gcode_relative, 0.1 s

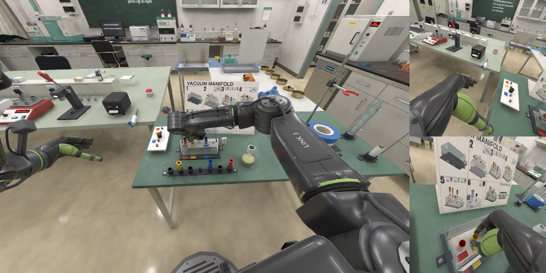R 593 -132 85, 24 8 -97, 41 -91 2, 6, tips 16 30 125, 16 58 126, 6 44 67, -10 42 59, -21 40 54. L 530 233 199, 31 -64 -70, -90 -44 0, 96, tips 15 12 123, 21 -106 124, 4 -106 125, -13 -107 122, -28 -104 102. Base. Head -19 42. Camera 102 -27 549, 70 -24 -67, -32 -95 0

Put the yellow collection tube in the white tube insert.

T1 G91 G1 X0.0 Y0.0 Z0.0 A0.0 B0.0 C0.0 S14.3
T1 M100 (thumb) -0.1 -2.8 0.1
T1 M100 (index) -1.0 5.3 0.1
T1 M100 (middle) 0.1 0.1 2.3
T1 M100 (ring) 0.2 0.2 1.9
T1 M100 (little) -0.4 0.0 1.0
